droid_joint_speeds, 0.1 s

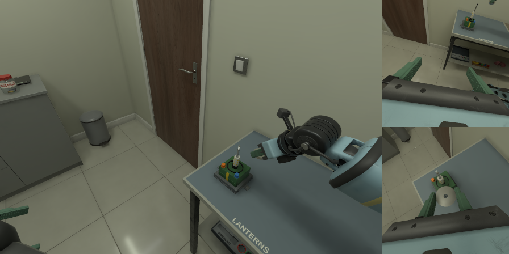R joints 84 27 -68 89 -121 66 19, 611 -62 221, 48 38 -79, 63 -77 1, 45. L joints -36 15 67 136 -79 73 -55, 201 447 199, 76 -37 -53, -45 -89 -4, 110. Torso joints 489. Base. Camera 135 27 628, 77 25 -58, 31 -95 0

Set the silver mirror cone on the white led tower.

[0.03, -0.29, 0.00, -0.32, 0.17, -0.07, -0.28, 0.67, -0.01, -0.01, 0.00, 0.02, 0.00, 0.00, 0.00, 0.00, 0.000, 0.000, 0.000, 0.00]
